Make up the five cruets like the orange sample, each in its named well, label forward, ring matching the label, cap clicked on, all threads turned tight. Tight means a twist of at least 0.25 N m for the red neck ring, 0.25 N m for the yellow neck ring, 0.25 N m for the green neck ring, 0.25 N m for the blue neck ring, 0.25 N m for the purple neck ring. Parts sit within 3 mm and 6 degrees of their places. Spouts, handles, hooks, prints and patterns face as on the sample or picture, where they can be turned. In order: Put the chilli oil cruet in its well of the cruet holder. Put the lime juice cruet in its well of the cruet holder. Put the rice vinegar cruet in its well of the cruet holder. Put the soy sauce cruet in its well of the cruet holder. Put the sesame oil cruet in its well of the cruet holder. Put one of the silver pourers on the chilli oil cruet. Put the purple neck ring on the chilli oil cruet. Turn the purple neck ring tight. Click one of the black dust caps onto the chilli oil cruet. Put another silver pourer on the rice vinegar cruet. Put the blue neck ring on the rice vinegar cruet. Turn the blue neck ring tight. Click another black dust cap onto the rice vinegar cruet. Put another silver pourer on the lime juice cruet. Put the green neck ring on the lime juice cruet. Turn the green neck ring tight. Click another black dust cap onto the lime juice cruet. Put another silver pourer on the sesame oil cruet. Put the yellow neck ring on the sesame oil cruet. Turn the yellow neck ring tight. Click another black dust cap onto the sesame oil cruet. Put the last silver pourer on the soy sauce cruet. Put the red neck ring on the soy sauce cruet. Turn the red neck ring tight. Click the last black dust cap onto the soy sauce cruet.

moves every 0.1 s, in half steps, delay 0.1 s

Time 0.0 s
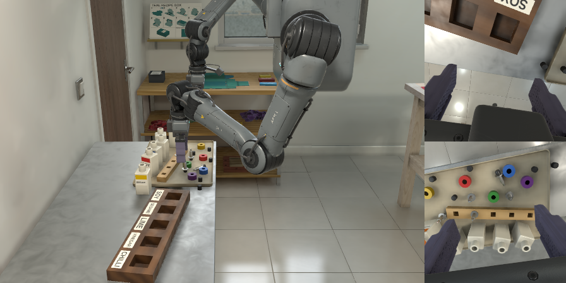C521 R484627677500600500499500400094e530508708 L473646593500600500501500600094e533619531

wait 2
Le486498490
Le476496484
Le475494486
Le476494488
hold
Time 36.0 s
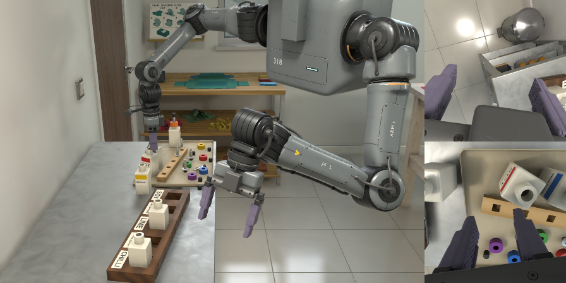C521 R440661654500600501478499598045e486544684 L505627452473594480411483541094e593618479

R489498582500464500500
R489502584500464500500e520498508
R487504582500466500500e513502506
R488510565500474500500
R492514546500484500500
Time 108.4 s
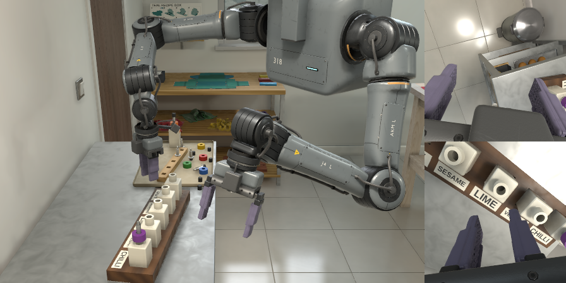C521 R451645553500600500563500423035e447548621 L505627453473594480411483541094e594618479

R518526604500470500500
R522526603501470498500
R527526603501472498500
R529526601500472500500
R532526600500470500500
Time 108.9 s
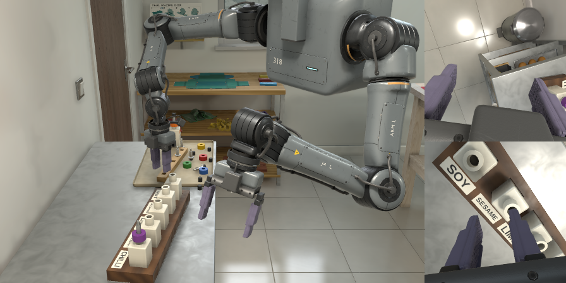C521 R457653582501600500582499443035e454549647 L505627453473594480411483541094e594618479

R536526599500470500500
R539526598500472500500
R541526597500472500500
R544526595500472500500
R546528594500474500500
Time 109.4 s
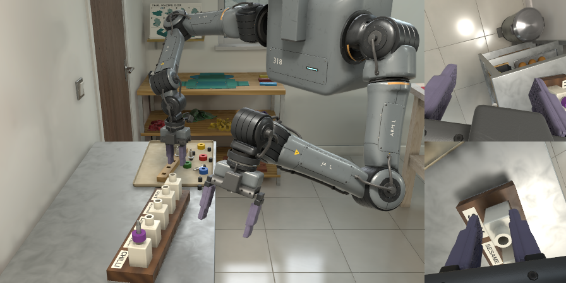C521 R467660610501600500595499468035e470548671 L505627453473594480411483541094e594618479

R546530594500474500500
R545536591500474500500
R542546588500476500500
R536558578500476500500
R529568561500478500500
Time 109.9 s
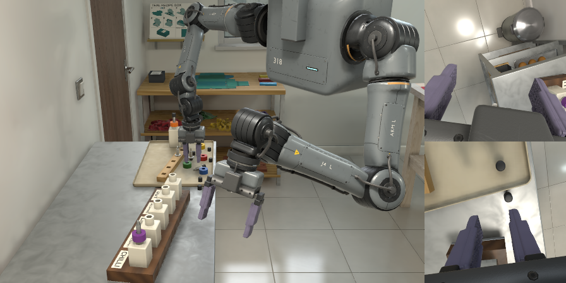C521 R480670636501600500600499492035e486543685 L505627453473594480411483541094e594618479

R522570543500482500500
R512560523499488502500
R504544508499494502500
R501520503500496500500
R500504500
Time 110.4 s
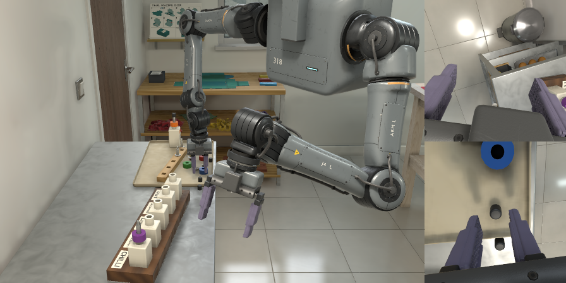C521 R485687646500600500600500507035e480549680 L505627453473594480411483541094e594618478

hold
hold
hold
R501512498
R501526498
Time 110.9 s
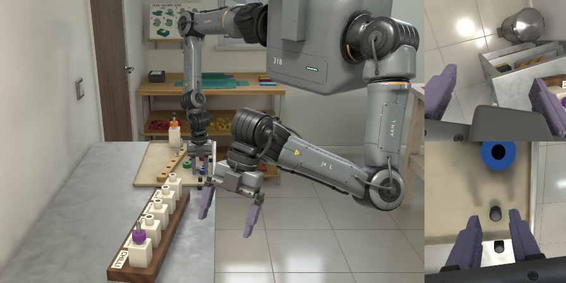C521 R485688646500600500600500508035e480549680 L505627453473594480411483541094e594618478

R501534498
R501534498e490532484
R500522500
hold
hold
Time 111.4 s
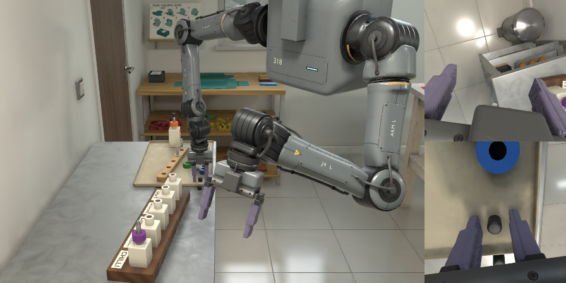C521 R485695646500600500600500508035e477555676 L505627453473594480411483541094e594618478

R500500500500500500465
hold
hold
hold
hold
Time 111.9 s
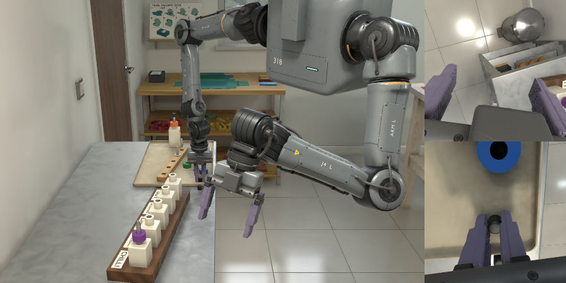C521 R485695646500600500600500508016e477555676 L505627453473594480411483541094e594618478

hold
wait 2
R500482500
R499462497
R496442492
R495426482500498500500
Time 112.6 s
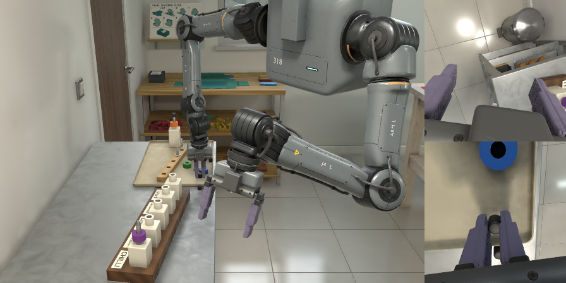C521 R485689646500600500600500508015e478552678 L505627453473594480411483541094e594618478

R492418466500496500500
R487420448500496500500
R482432430501496498500
R479444418501494498500
R476456409500494500500
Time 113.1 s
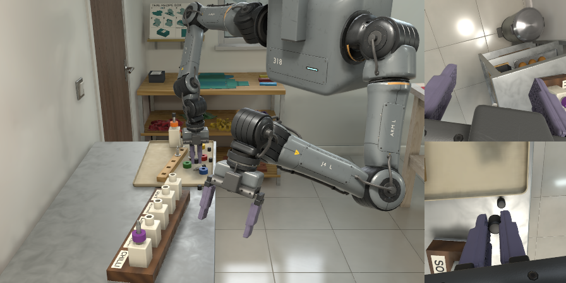C521 R482669632501600500599499511015e485543684 L505627453473594480411483541094e594618478

R475466406500496500500
R476476402500496500500
R476482401500494500500
R476486401500494500500e433534420
R474486402500496500500
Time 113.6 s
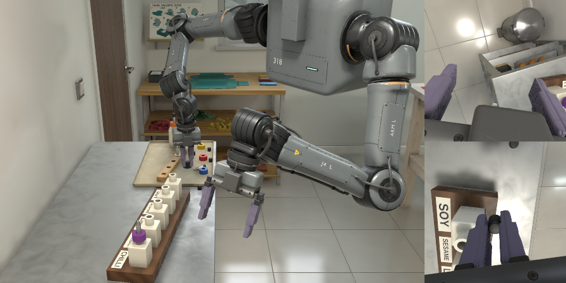C521 R475661605500600500599500516015e471552671 L505627453473594480411483541094e594618478

R472486401500496500500
R476488402500494500500
R476488401500494500500
R474486400500494500500
R474486400500494500500e467504404
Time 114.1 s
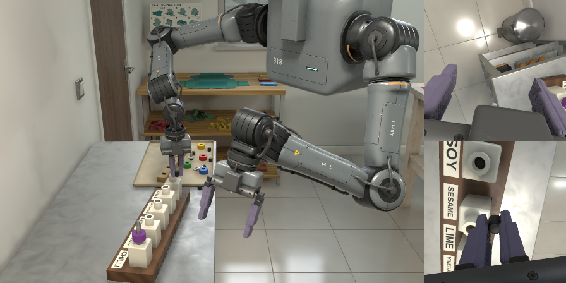C521 R468657578501600500598499521015e456559646 L505627453473594480411483541094e594618478

R474486400500496500500
R476486402500496500500e478490403
R476488402500494500500e482482402
R474486402500494500500e489482407
R476486402500496500500e495474400
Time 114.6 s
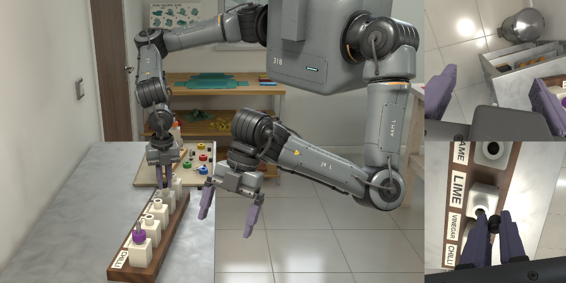C521 R461653550501600500596499526015e449557619 L505627453473594480411483541094e594618478

R474486400499496502500e502476406
R474486400497494501500e509488409
R476486401
R476488402500496500500
R475490404500496500500
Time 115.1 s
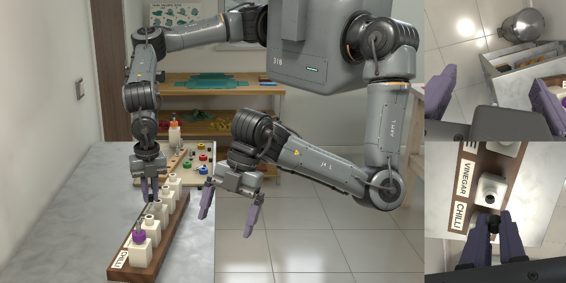C521 R454649522501600500595499530015e450553592 L505627453473594480411483541094e594618478

R477492411499496502500
R483502434
R488512457
R493510481
hold
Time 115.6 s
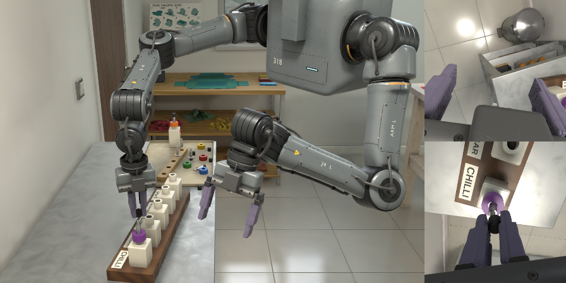C521 R450650503501600500595499533015e459553571 L505627452473594480411483541094e594618478

hold
R500500500
hold
R498508499
R497516501
R500520500
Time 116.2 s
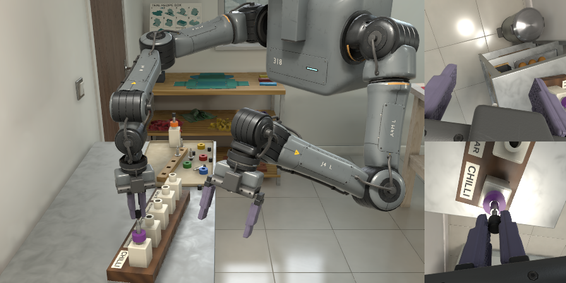C521 R449650503500600500595500532015e460554570 L505627453473594480411483541094e594618478

R500520500
R500520500
R500518500
R500516500
R501520503
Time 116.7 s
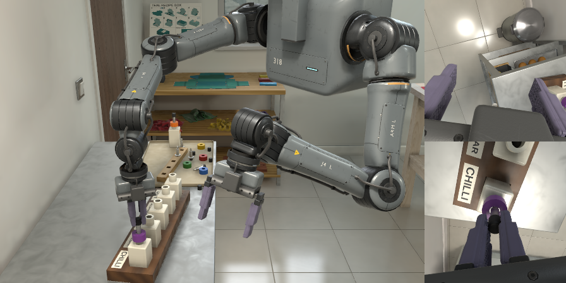C521 R449655503500600500595500533015e461557569 L505627453473594480411483541094e594618478

R503528505
R505532506
R503532505
R503528505
R503516505
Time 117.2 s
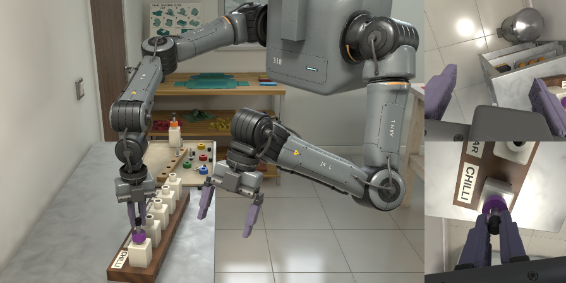C521 R449656503500600500595500532016e461558569 L504627452473594480411483541094e594618479

R503506505
R501496503
R499488502
R500486500
hold
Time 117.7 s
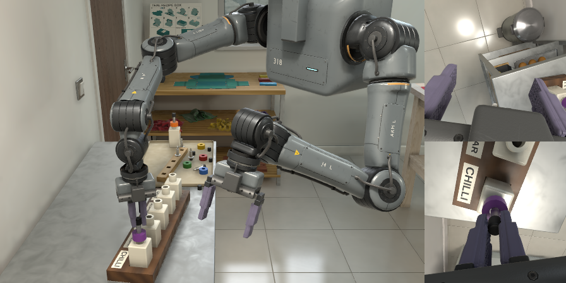C521 R449656503500600500595500533015e461557570 L505627452473594480411483541094e593618478

R500498500
hold
hold
R500506500
R500514500500500500515
hold
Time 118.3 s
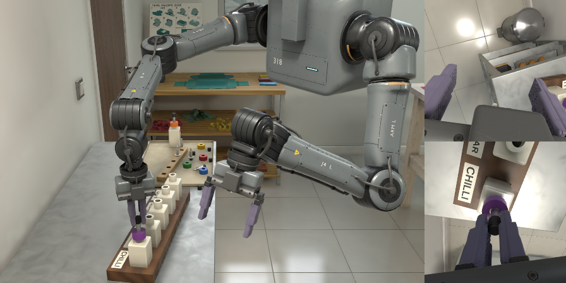C521 R449655503500600500595500532015e461557569 L505627453473594480411483541094e594618478

R499502502
hold
hold
hold
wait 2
R500480500500498500500e495480496
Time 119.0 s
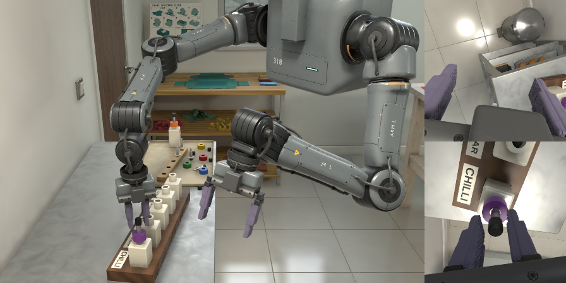C521 R449657503500600500595500532030e461558569 L505627453473594480411483541094e594618478

R501458504500494500500e487468509
R501454525500492500500
R507466552501492498500
R509484578500488500500
R512502596500486500500
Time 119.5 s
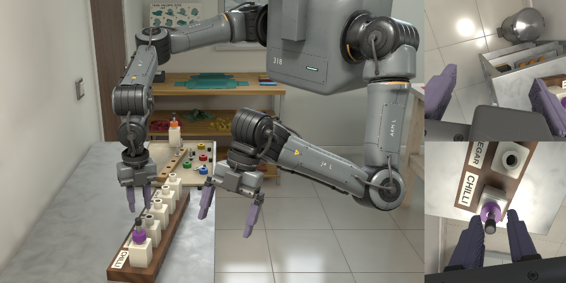C521 R450647511500600500592500539030e456552577 L505627453473594480411483541094e594618479

R514512605501486498500
R514514605501484498500
R514516603500484500500e484496591
R514516603502484501500
R514516603501482498500
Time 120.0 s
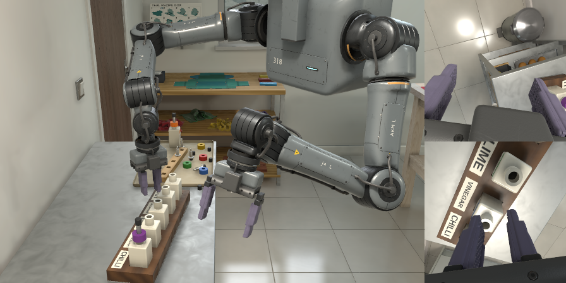C521 R454651540500600500586500552030e448551604 L505627453473594480411483541094e594618479

R514516603501482498500
R514516605500482500500
R512516602500482500500
R512516602500482500500
R512516602500482500500e525490587
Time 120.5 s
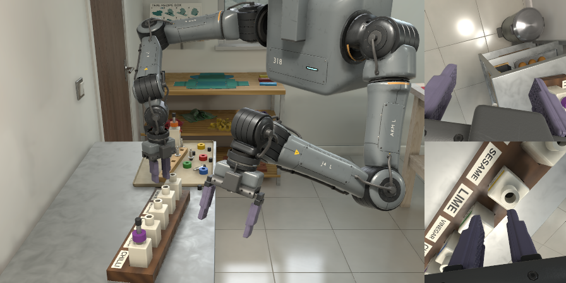C521 R457655569500600500575500566030e449551631 L505627453473594480411483541094e594618479

R514516605500482500500
R514514603500482500500
R514516603502482501500
R512516602500480500500
R512516604500480500500
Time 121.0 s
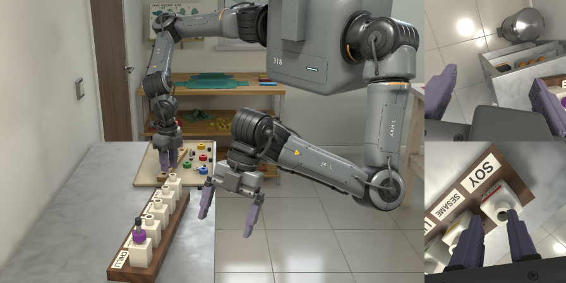C521 R461659598500600500562500578030e459549657 L505627452473594480411483542094e594618478

R514516605500482500500
R514516603500482500500
R514516603500482500500
R512516602500480500500
R512516604500480500500
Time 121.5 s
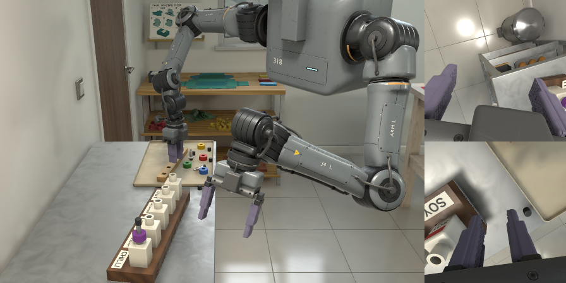C521 R465664627500600500547500588030e479545679 L505627453473594480411483541094e594618478

R512514604500482500500
R514514603502482501500e567482535
R515516601500482500500e560484529
R512516602500484500500e550482522
R512516604500484500500e543484517
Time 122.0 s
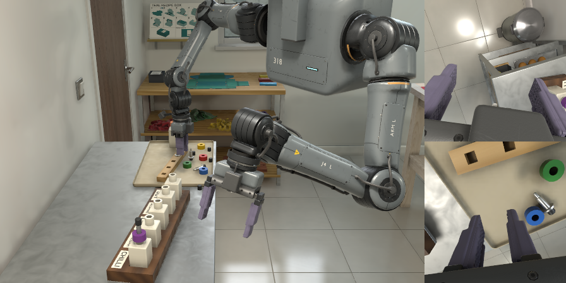C521 R468668656501600500531500595030e497540691 L505627452473594480411483541094e594618479

R514516603500484500500
R512514602500484500500
R512514602500484500500
R513518598500486500500
R511520591502488501500e489498496
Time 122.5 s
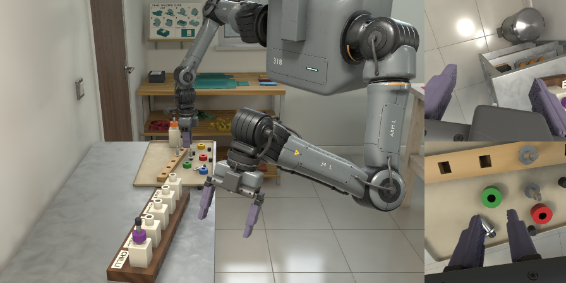C521 R472673685501600500516500599030e505536694 L505627453473594480411483541094e594618478

R508522568501492503500e468498488
R503522543499494502500e462504486
R502514520
R501504504
hold
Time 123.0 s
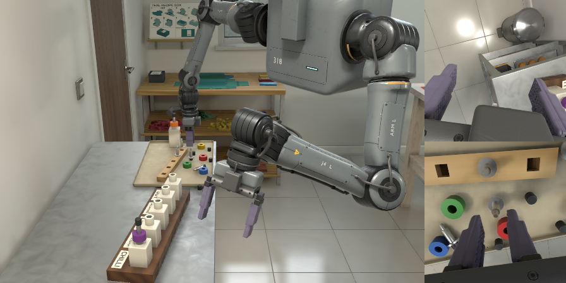C521 R473678698500600500510500600030e499536691 L505627452473594480411483541094e594617479

hold
R500512500e483508493
R502526501e462516482
R501538498e453524477
R500542500e451532474
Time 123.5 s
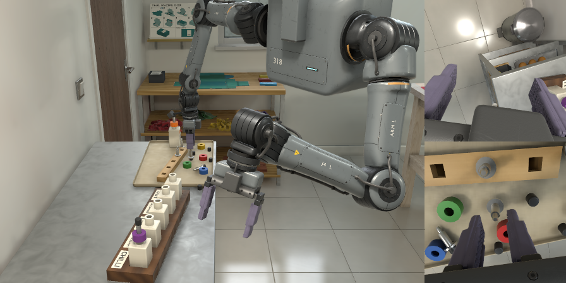C521 R474681698500600500510500600030e495538689 L505627453473594480411483541094e594618478

R500540500e458534474
R500534500
R500520500
hold
hold
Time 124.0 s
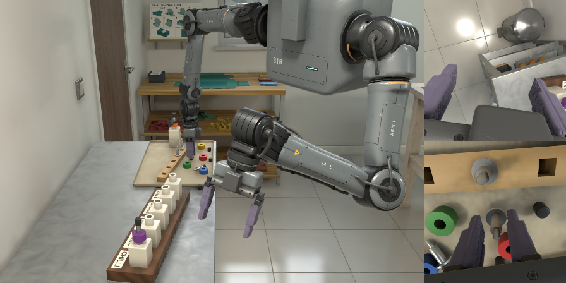C521 R474690698500600500510500600030e485546684 L505627452473594480411483541094e594617479

R500500500500500500470
hold
hold
hold
hold
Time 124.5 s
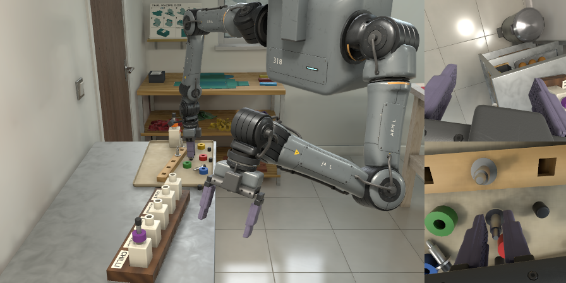C521 R474690698500600500510500600015e485546683 L505627453473594480411483541094e594618479

hold
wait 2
R501482498
R499464491500498500500e524464518 Le498500499
R489456467500494500500e521456515 Le498500499
R481456440501492498500
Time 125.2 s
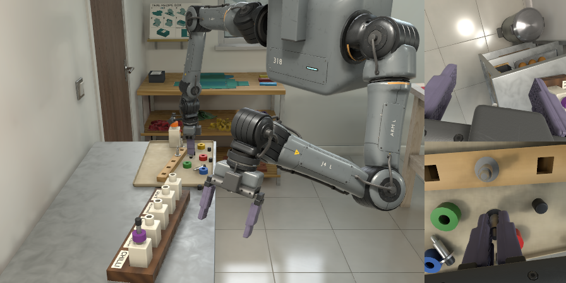C521 R473686697500600500509500600011e487542686 L505627453473594480411483541094e594618478

R472464416500490500500
R469472405500488500500
R470478401500488500500
R470480401500488500500
R470482401500488500500
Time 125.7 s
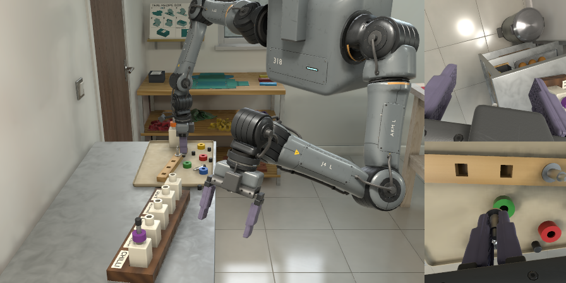C521 R466676675500600501499499600011e490536687 L505627453473594480411483541094e594618478

R468482400500488500500
R471482399498486499500
R473482399501486498500
R474482400501486498500
R475480398500486500500
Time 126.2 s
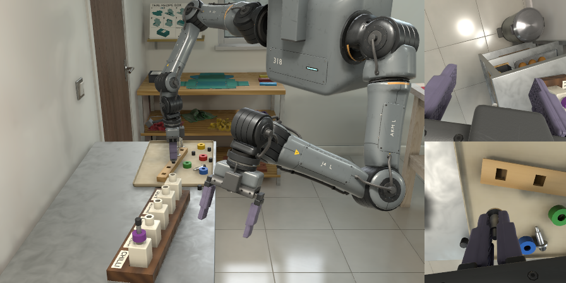C521 R458671647500600501487499599011e484541683 L505627453473594480411483541094e594618478

R477480399500486500500
R481482398500486500500
R484482397500484500500
R486482397500484500500
R486482397500486500500e449526440
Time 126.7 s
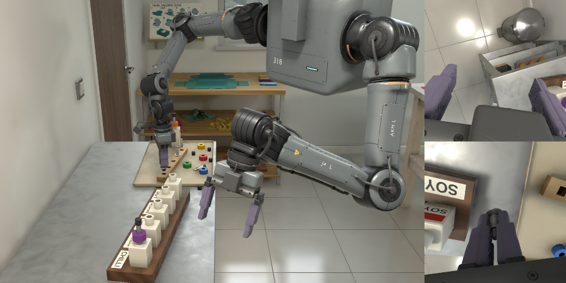C521 R453666618500600501472499596011e473551673 L505627453473594480411483541094e594618478

R490482398500486500500
R492480397500486500500
R497480396500486500500
R497480394500486500500e457516416
R499482395500486500500e460510412
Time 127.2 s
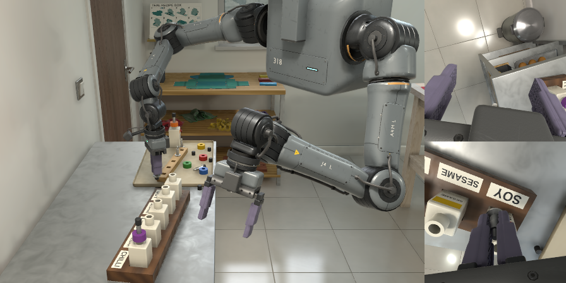C521 R450660589500600501459499591011e459558654 L505627453473594480411483541094e594618478

R501482396500486500500e467512410
R505482397500486500500e471506410
R505480395500486500500e473490399
R505480397500488500500e476476394
R505480397500488500500e483466394
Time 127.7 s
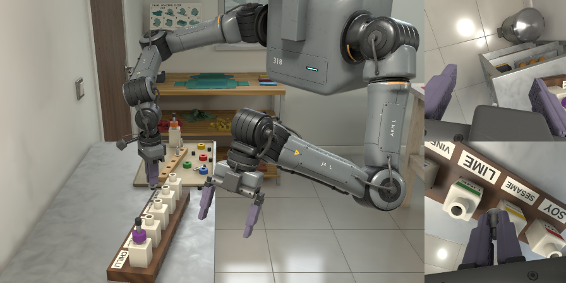C521 R451655560500600501447499585011e450560627 L505627453473594480411483541094e594618478

R505484397500488500500e492474397
R504490399500488500500e503492403
R506498408500490500500e510502413
R504514432500494500500
R502524461500496500500
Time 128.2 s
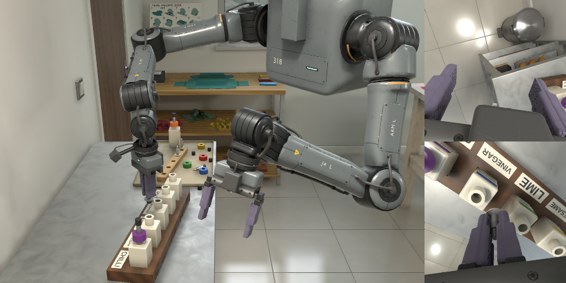C521 R452652532500600501438499579011e449555599 L505627452473594480411483541094e594618478

R500518485
hold
hold
R500500500
hold
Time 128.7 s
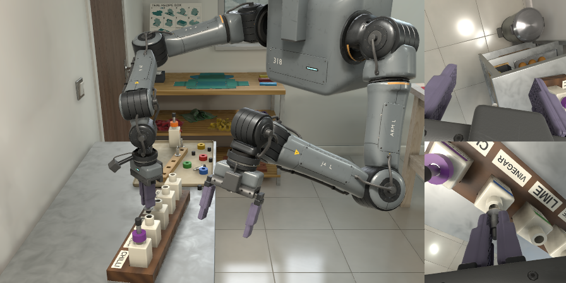C521 R453655527500600501437499578011e451557593 L505627453473594480411483541094e594618478

R501508498
R501514498
R501520498
R500522500
R502520501
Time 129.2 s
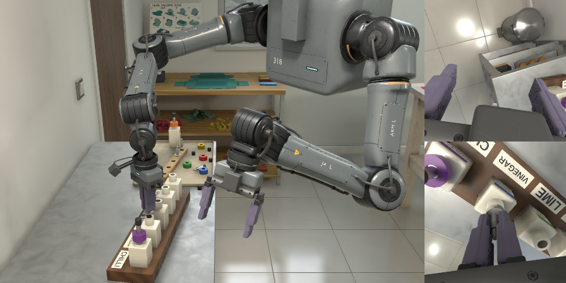C521 R453659526500600501437499578011e451559592 L505627453473594480411483541094e594618478

R500518500
hold
R500502500
hold
hold
R500500500500500500516
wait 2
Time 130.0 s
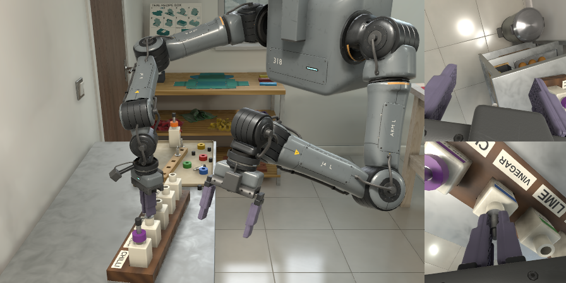C521 R453662526500600501437499578011e452561592 L505627453473594480411483541094e594618478

hold
hold
hold
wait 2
R501478503500498500500
R502454507500494500500
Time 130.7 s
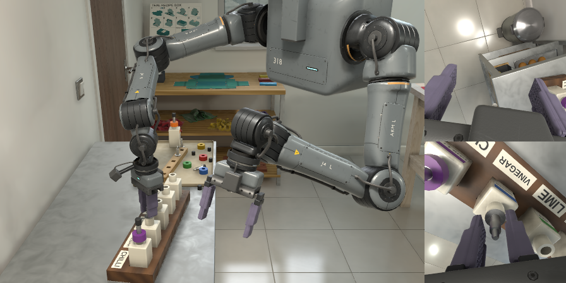C521 R453661527500600501437499577027e452561592 L505627452473594480411483541094e594618478

R507442519500492500500
R518442535500490500517e484456539
R528456557500488500500e484462558
R537476576500486500500e488482572
R544498589501484498500e493494577
